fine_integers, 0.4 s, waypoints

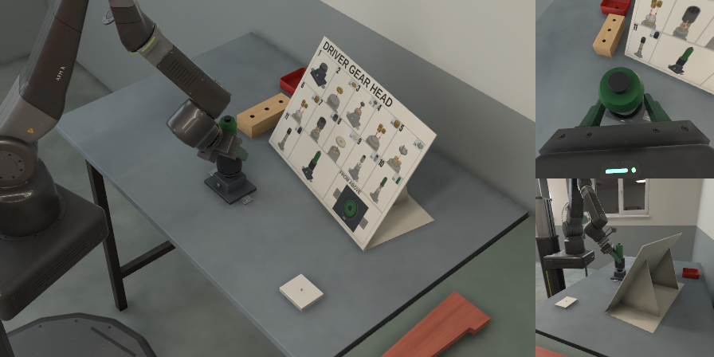R 443 -247 892, 62 8 -78, 13 -99 0, 68. Base. Camera -607 -1080 2022, 61 42 -67, 57 -82 0
44307,-24672,89228,-29183,-1892,-10340,6827,0,0,0

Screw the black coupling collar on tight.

44285,-24644,89238,-29046,-2327,-10275,7181,-23,-5,-7
